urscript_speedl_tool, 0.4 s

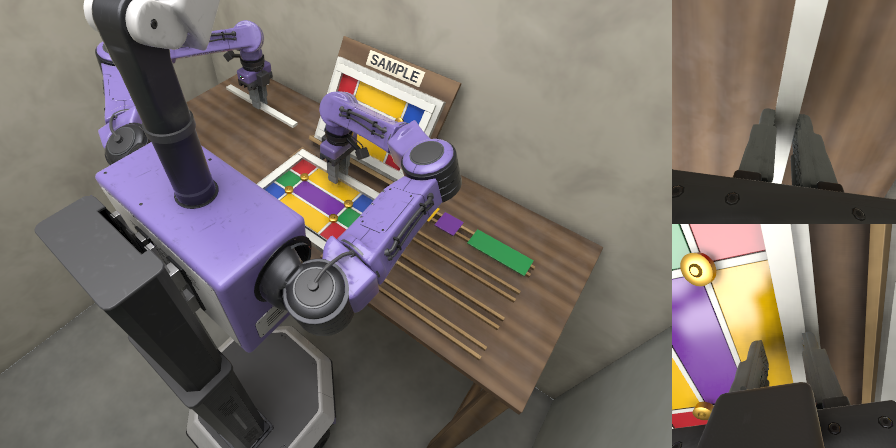R 9 774 783, -1 100 -1, 63 1 77, 34. L -238 751 1078, 0 100 1, 64 -1 76, 19. Base. Camera 819, 0 79 62, 100 0 0

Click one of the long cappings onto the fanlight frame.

speedl(in_tool([-0.001, -0.003, 0.038, 0.00, 0.00, 0.00]), a=5) # right
rq_move(163) # right
speedl(in_tool([-0.187, -0.142, -0.001, 0.00, 0.00, 0.00]), a=5) # left
rq_move(254) # left
set_base([0.000, 0.000, 0.000])
